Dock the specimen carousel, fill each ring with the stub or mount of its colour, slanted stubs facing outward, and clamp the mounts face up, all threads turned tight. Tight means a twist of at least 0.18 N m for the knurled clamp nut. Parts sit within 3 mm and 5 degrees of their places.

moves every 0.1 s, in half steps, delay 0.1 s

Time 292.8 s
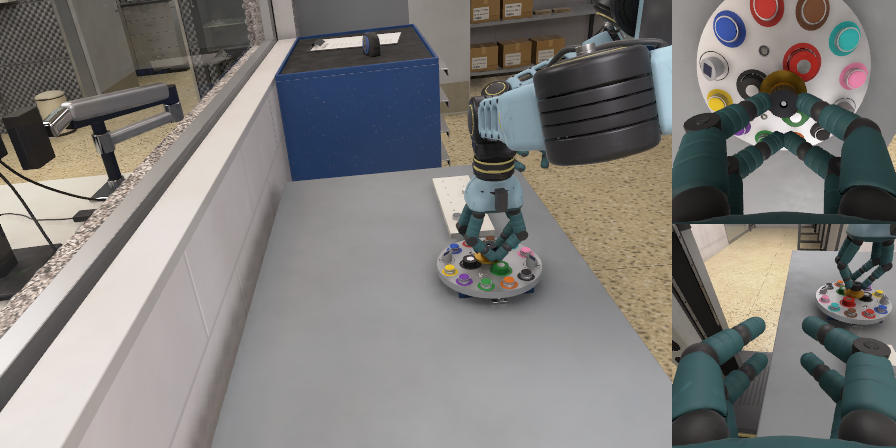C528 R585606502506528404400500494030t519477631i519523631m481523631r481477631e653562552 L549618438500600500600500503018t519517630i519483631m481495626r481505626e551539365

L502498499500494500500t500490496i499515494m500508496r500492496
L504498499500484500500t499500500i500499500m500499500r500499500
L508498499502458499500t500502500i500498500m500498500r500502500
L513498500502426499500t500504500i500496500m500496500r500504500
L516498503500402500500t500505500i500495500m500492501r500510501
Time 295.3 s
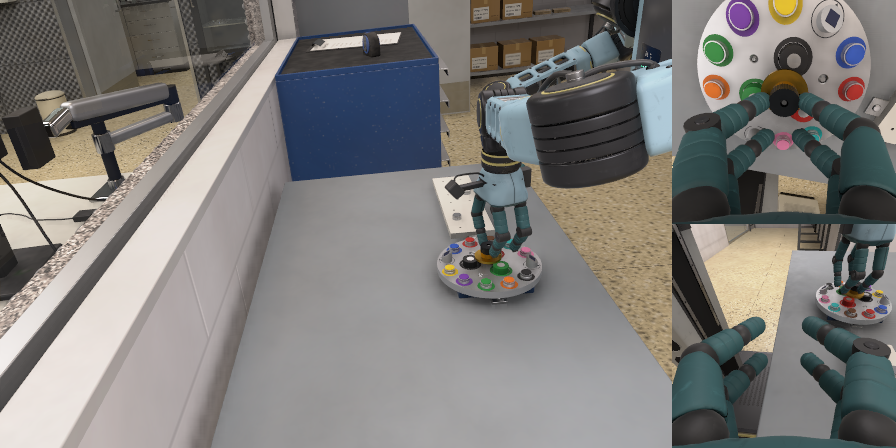C528 R585606502506527404400500494030t519477631i519523631m481523631r481477631e653562552 L553617444500600500477500597021t518518632i519481632m481484631r481515631e551545369

L502500495500512500500i500500499m500505500r500494500
L502500495500524500500m500505500r500494500
L502498493500536500500m500505500r500494500
L501498491500544500500m500505500r500495500
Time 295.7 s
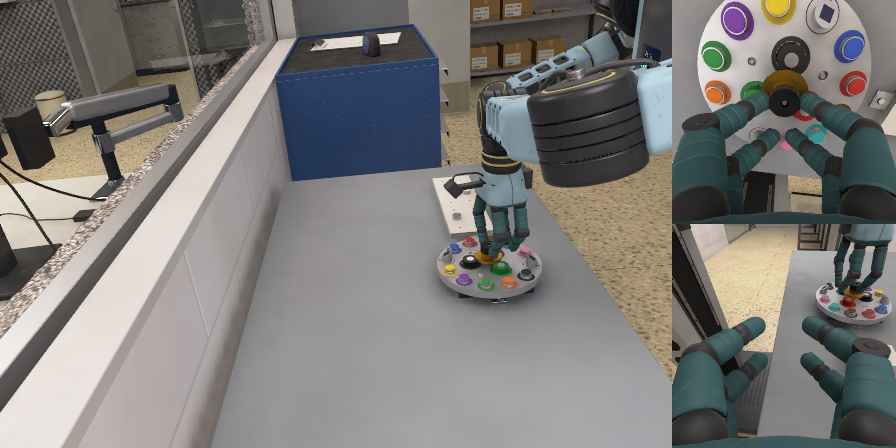C528 R585606502506528404400500494030t519477631i519523631m481523631r481477631e653562552 L553618443500600500487500599023t518520631i519481631m481489631r481508631e551545369

L501498491500546500500m500505500
L501500491500548500500m500503500r500499499
L501500491500548500500t500491497i500514495m500513493r500485492
L501500491500548500500t500482492i500528487m500526483r500473482
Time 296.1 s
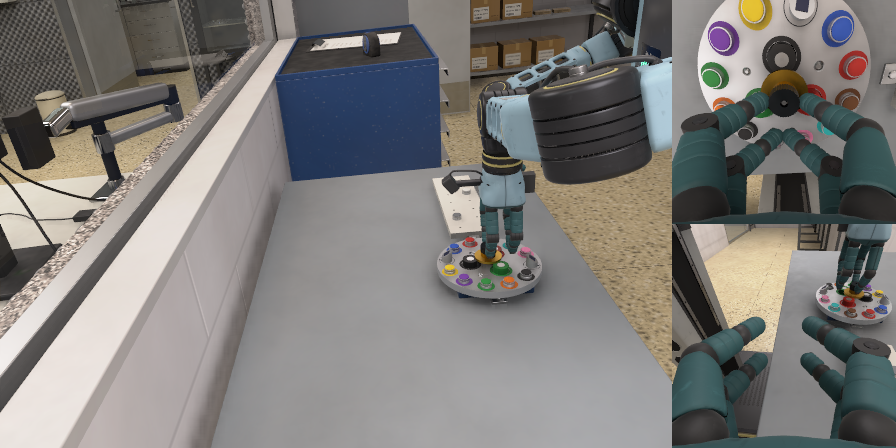C528 R585606502506528404400500494030t519477631i519523631m481523631r481477631e653562552 L553617442500600500515500599023t518520631i519480631m481492632r481506632e551544368

L499500492500548500500t500475488i500537479m500533475r500465473
L499498492501548502500t500477489r500466474
L499498492501548502500
L499498492500548500500r500467475
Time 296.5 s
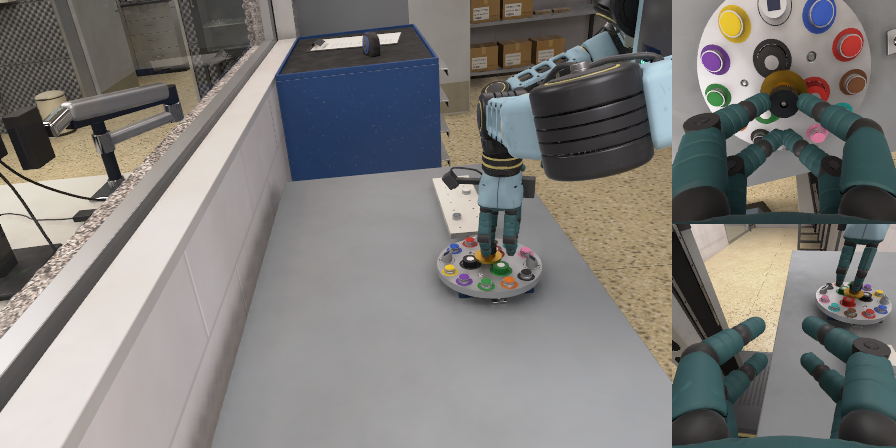C528 R585606502506527404400500494030t519477631i519523631m481523631r481477631e653562552 L552618441500600500543500590018t519517630i519483630m481494630r481504630e551543367

L497498492500548500500
L497498492502548499500
L495498493502548499500
L495498493500548500500
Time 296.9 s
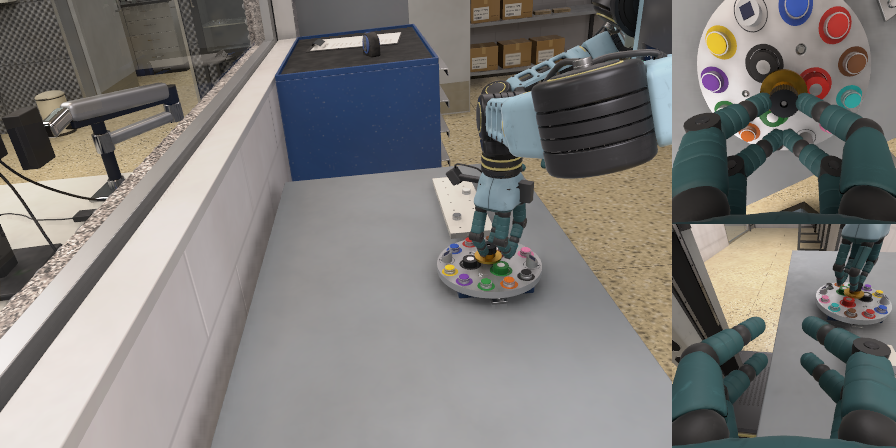C528 R585606502506527404400500494030t519477631i519523631m481523631r481477631e653562552 L552618440500600500567500574017t519517629i519483630m481494630r481504630e551542366

L495498493500548500500
L496498495500548500500
L496498495500546500500
L497498497501538502500
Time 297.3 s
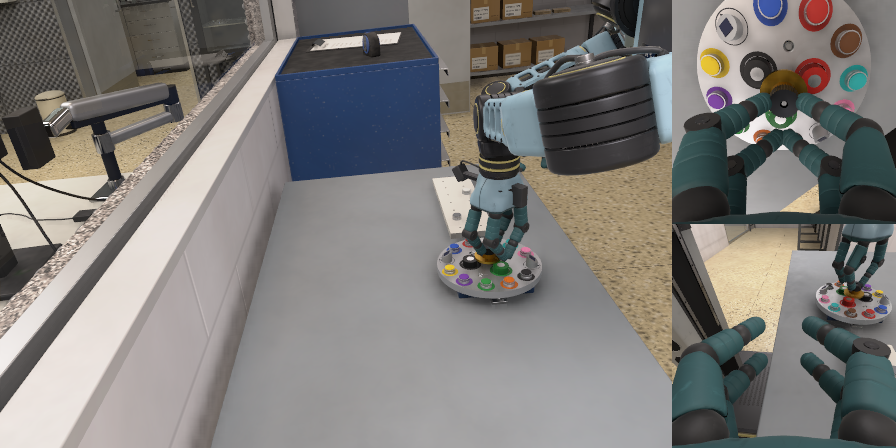C528 R585606502506528404400500494030t519477631i519523631m481523631r481477631e653562552 L551618439500600500585500553017t519517629i519483630m481494630r481504630e551541366

L499498496501528502500
L499498498502520499500
L499498498502518499500
L499498498500516500500
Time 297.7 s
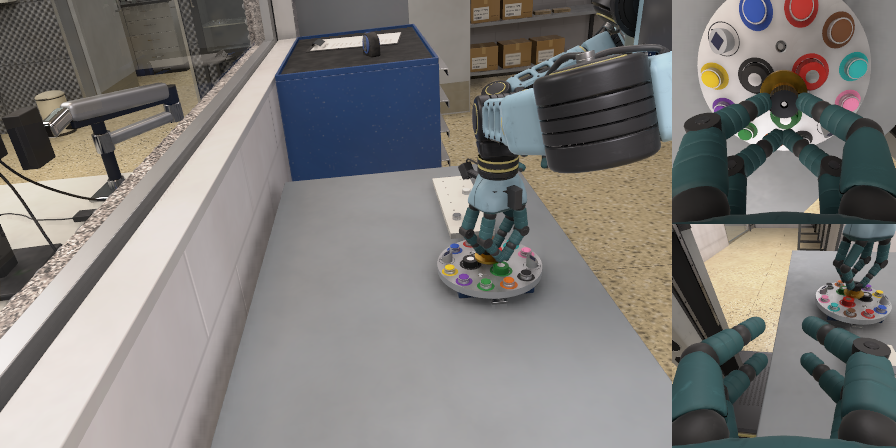C528 R585606502506528404400500494030t519477631i519523631m481523631r481477631e653562552 L550618439500600500592500538017t519517629i519483630m481494630r481504630e551540365

L499498498500516500500e499492503
L499498498500516500500
L499498498500518500500
L499498498500518500500
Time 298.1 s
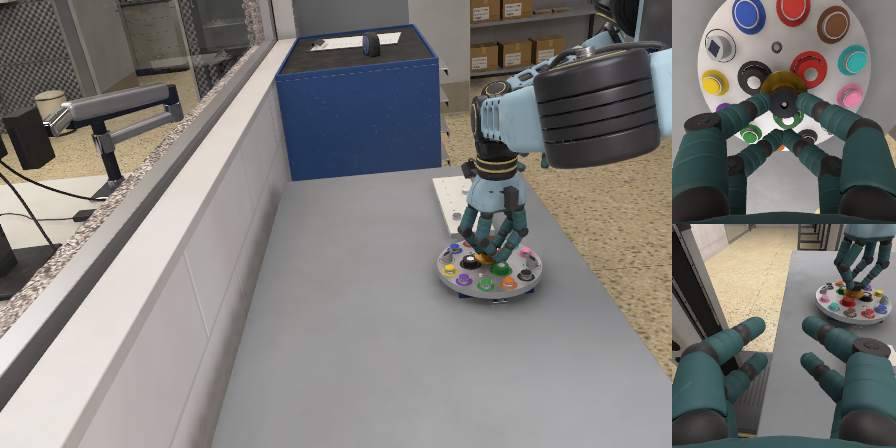C528 R585606502506527404400500494030t519477631i519523631m481523631r481477631e653562552 L550618438500600500596500529017t519517629i519483630m481494630r481504630e551540366

L499498498500518500500
L499498498502516499500
L499498498502516499500
L499498498500518500500t499479491i501535479
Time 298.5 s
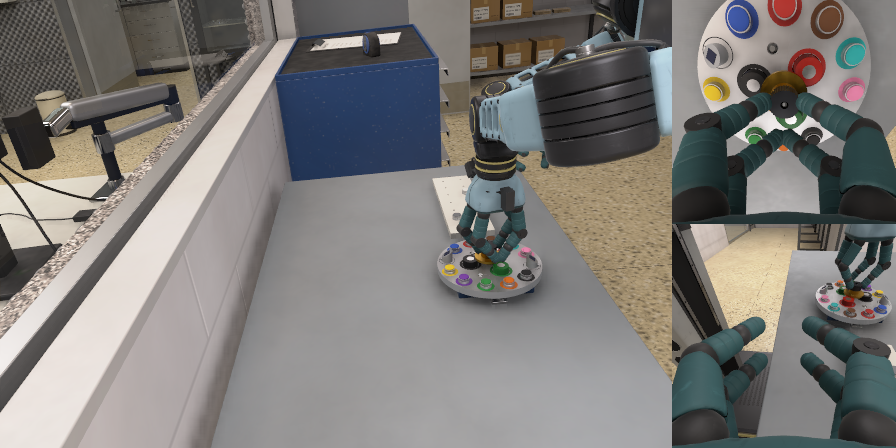C528 R585606502506528404400500494030t519477631i519523631m481523631r481477631e653562552 L549618438500600500598500520017t519517629i519483630m481494630r481504630e551539366

L499498498501518502500i501535479
L499498498501518502500i501535479
L502500499500496500500i502534479
L504500499i502534479
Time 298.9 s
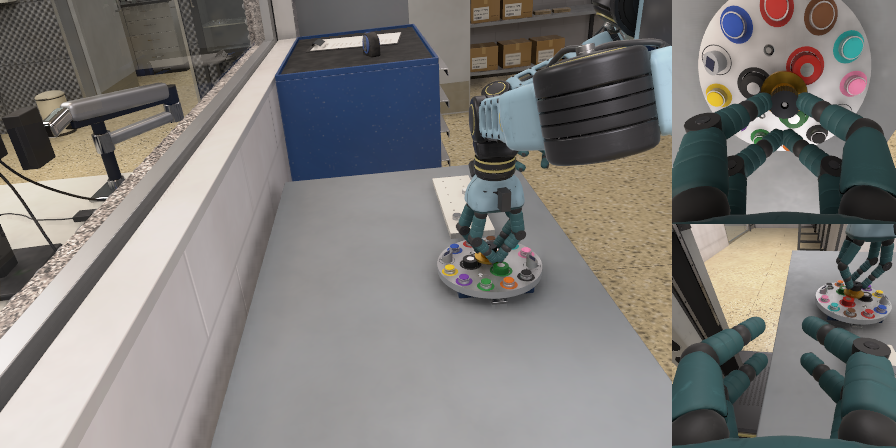C528 R585606502506528404400500494030t519477631i519523631m481523631r481477631e653562552 L549618438500600500599500511017t519517630i519483630m481494630r481504630e551539366

Li502534479
Li502534479
Li502534479
Li502534479
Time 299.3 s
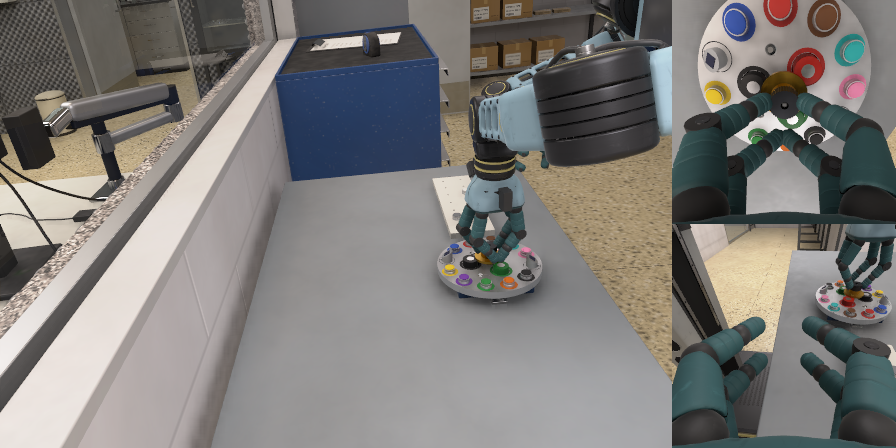C528 R585606502506528404400500494030t519477631i519523631m481523631r481477631e653562552 L549618438500600500599500516017t519517630i519483630m481494630r481504630e551539366

Li502534479
Li502534479
L501498497500504500500i502534479
L501498497500512500500i502534479
L499498498500520500500i502534479
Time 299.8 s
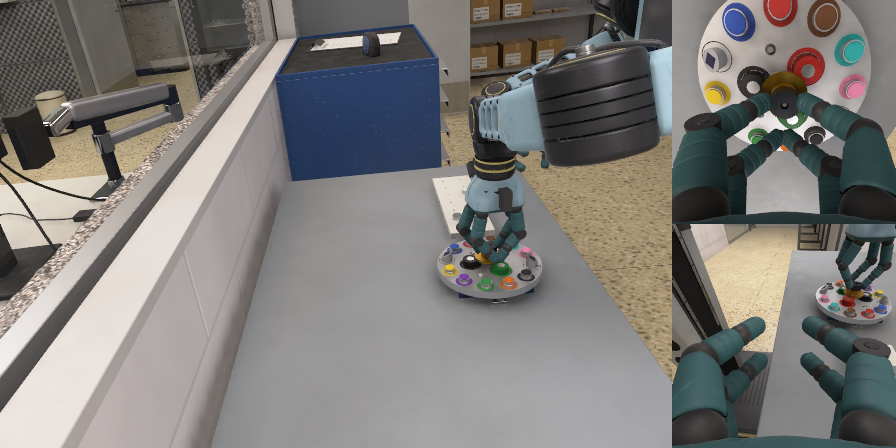C528 R585606502506528404400500494030t519477631i519523631m481523631r481477631e653562552 L549618438500600500599500516017t519517630i519483630m481494630r481504630e551539366

L497498499500526500500i502534479
L497498499500526500500i502534479
L499498498500520500500i502534479
Li502534479
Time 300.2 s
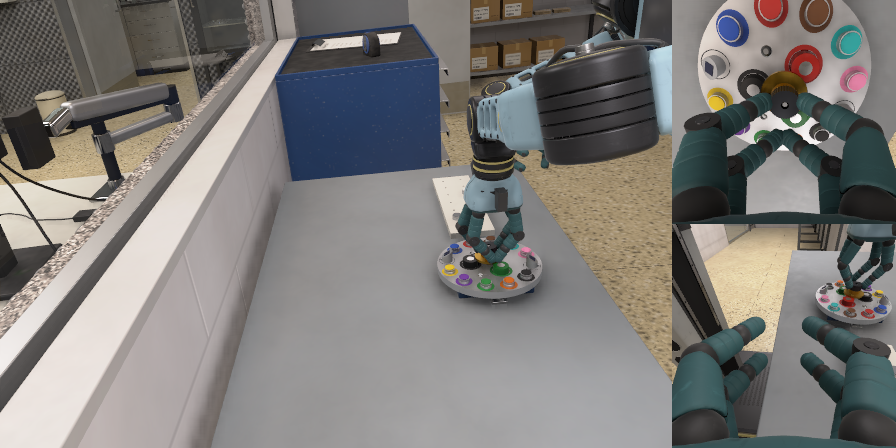C528 R585606502506528404400500494030t519477631i519523631m481523631r481477631e653562552 L548618438500600499600500504017t519517630i519484630m481494630r481504630e551539366

Li502534479
Li503534479
Li503534479
Li503534479
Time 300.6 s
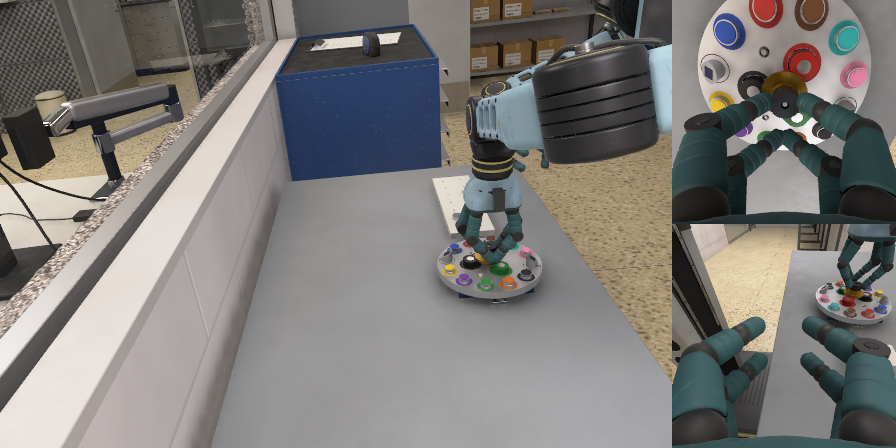C528 R585606502506528404400500494030t519477631i519523631m481523631r481477631e653562552 L548618438500600499600500499017t519517630i519483630m481494630r481504630e551539366

Li503534479
Li503534479
Lt499479491i502533480m500530478r500468476
Lt499490497i502517493m500516492r500483491
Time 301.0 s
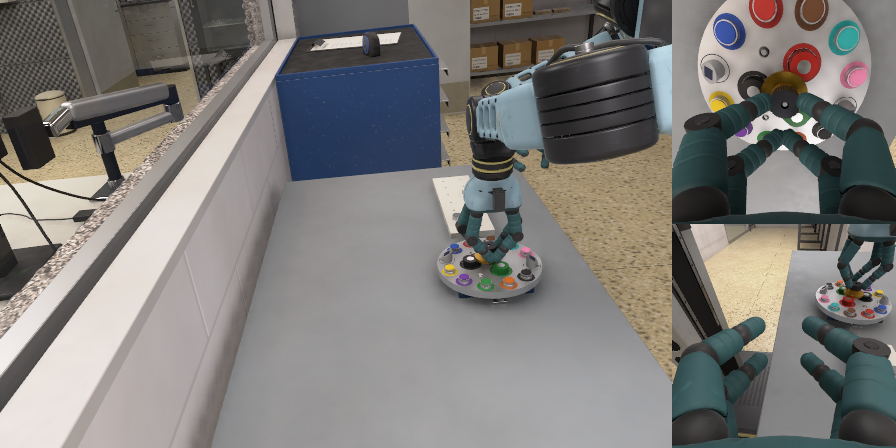C528 R585606502506528404400500494030t519477631i519523631m481523631r481477631e653562552 L548618438500600499600500499017t519517630i519483630m481494630r481504630e551539366

Lt500501500i500499500m500499500r500501500
Lt500502500i500498500m500498500r500502500
Lt500504500i500496500m500496500r500504500
Lt500510500i500491500m500485500r500515500
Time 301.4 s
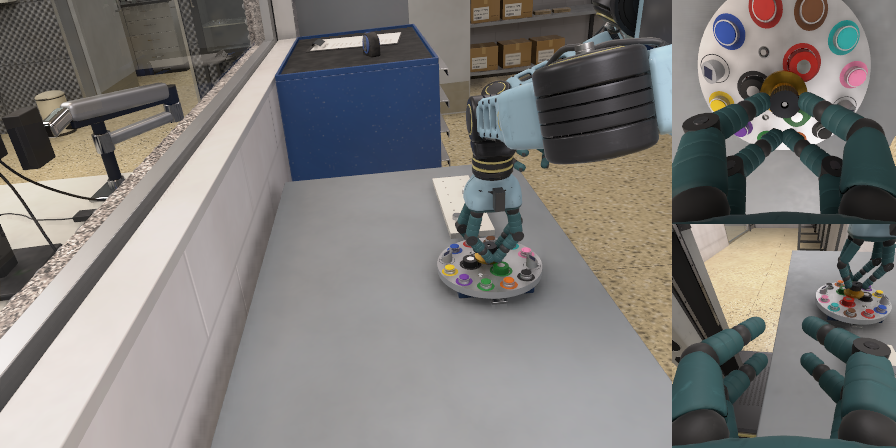C528 R585606502506528404400500494030t519477631i519523631m481523631r481477631e653562552 L548617438500600499600500499021t519519630i519481631m481492631r481506631e551539366

Lt499511501i500490500m500484500r500518500
Lt499505501i500494500
Lt499498501i500500501
Li500502500
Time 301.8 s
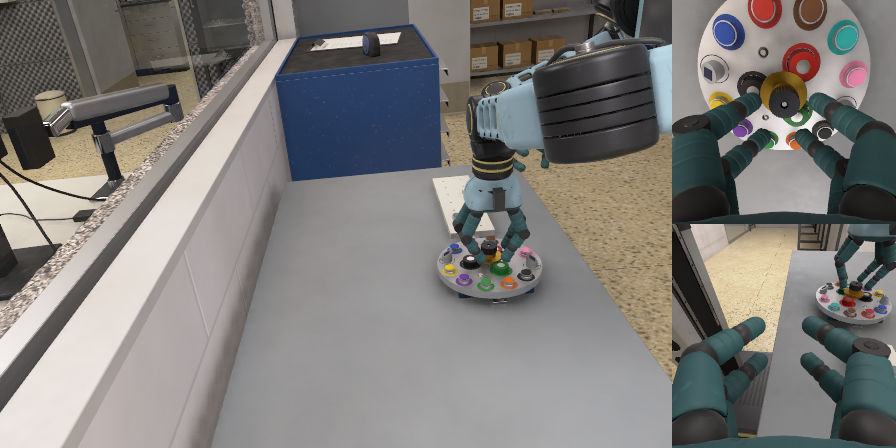C528 R585606502506528404400500494030t519477631i519523631m481523631r481477631e653562552 L548617438500600499600500499040t519529631i519473631m481478631r481521631e551539366

Lr500502500
Lt500499500i500501500
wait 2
L504484499
L505468496
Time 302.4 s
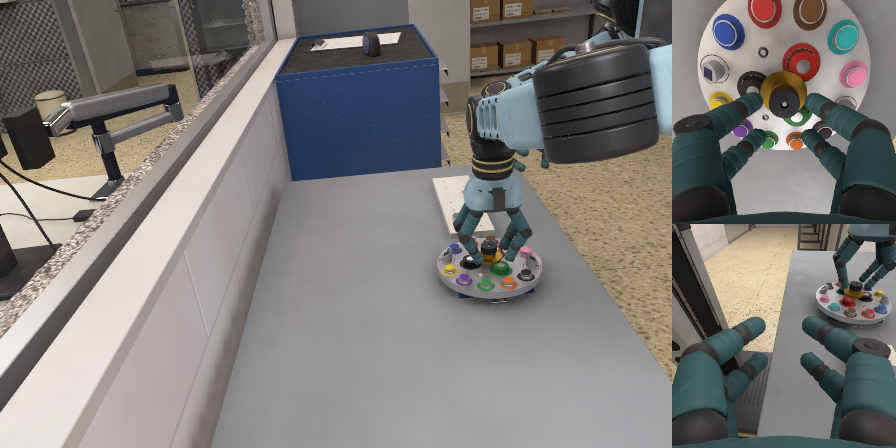C528 R585606502506528404400500494030t519477631i519523631m481523631r481477631e653562552 L548617438500600499600500499034t518525631i519475631m481476631r481525631e551539366

L510452486
L518442472
L530432453
L540428435500500500500
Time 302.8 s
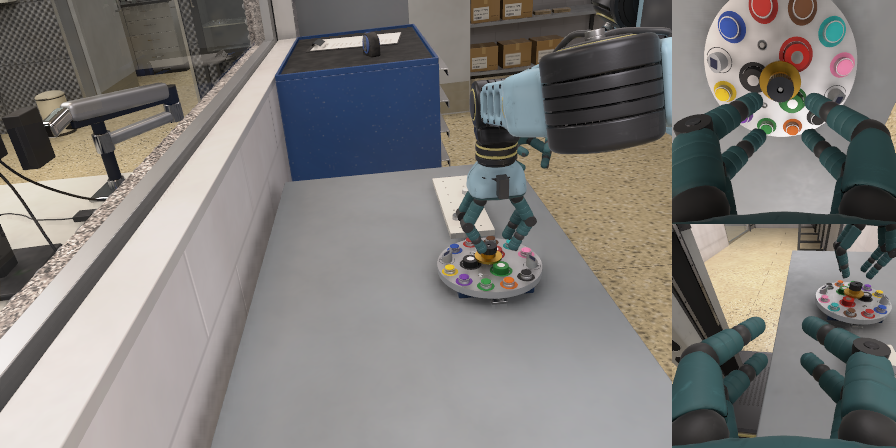C528 R585606502506527404400500494030t519477631i519523631m481523631r481477631e653562552 L550611437500600500600500499034t518525631i519475631m481476631r481525631e552535363

L548430426
L550440425
L542462438
L530484453
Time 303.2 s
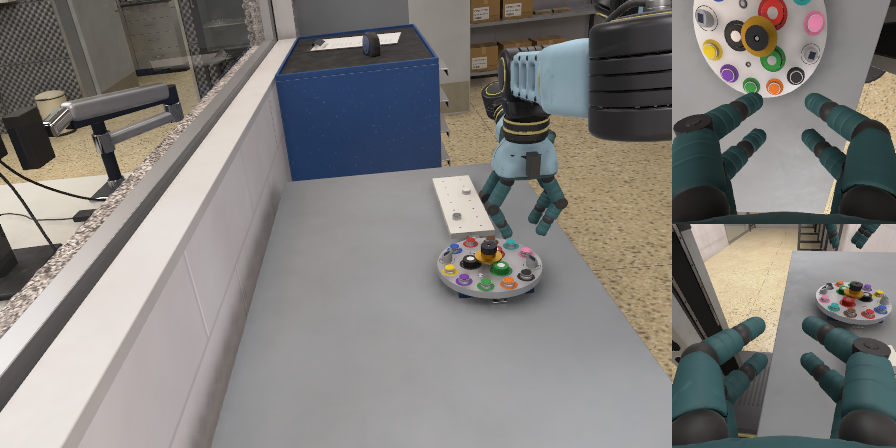C528 R585606502506527404400500494030t519477631i519523631m481523631r481477631e653562552 L557599425500600500600501498034t518525631i519475631m481476631r481525631e556529350

L518496472
hold
hold
hold
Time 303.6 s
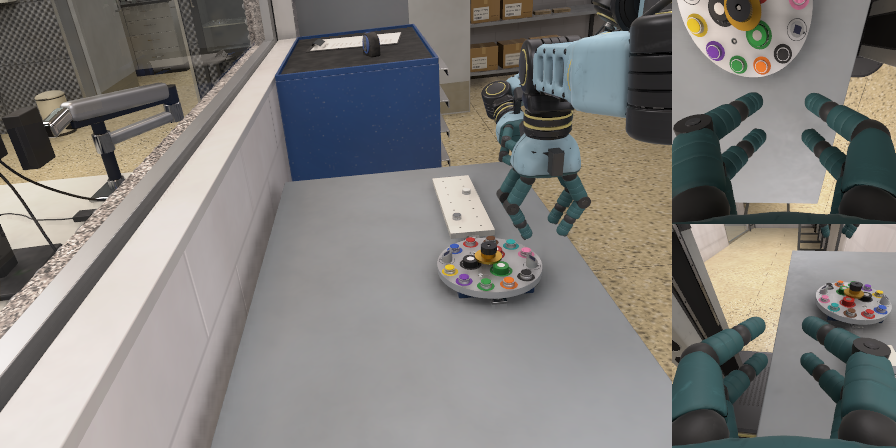C528 R585606502506527404400500494030t519477631i519523631m481523631r481477631e653562552 L561597419500600500600500499034t518525631i519475631m481476631r481525631e560528344

hold
hold
hold
hold
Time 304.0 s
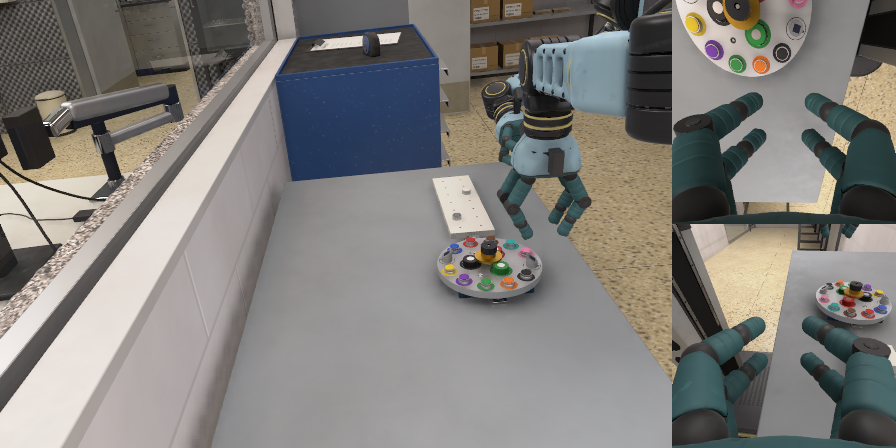C528 R585606502506528404400500494030t519477631i519523631m481523631r481477631e653562552 L561597419500600499600500499034t518525631i519475631m481476631r481525631e560528345

hold
hold
hold
hold
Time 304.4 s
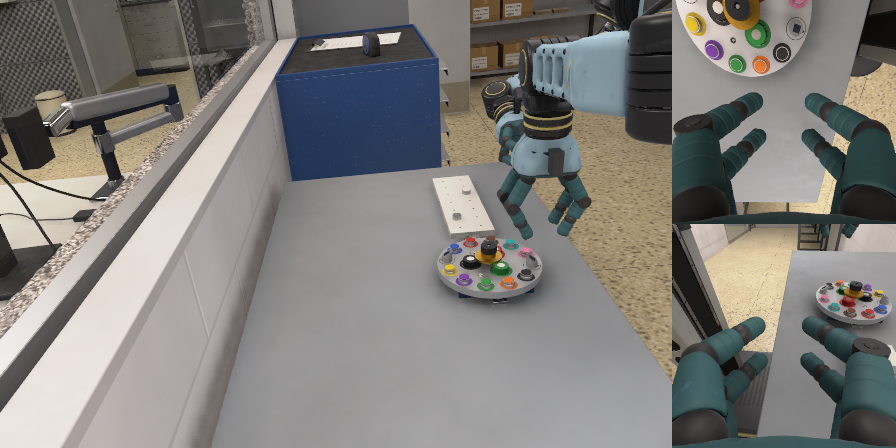C528 R585606502506528404400500494030t519477631i519523631m481523631r481477631e653562552 L561597419500600499600500499034t518525631i519475631m481476631r481525631e560528345

done
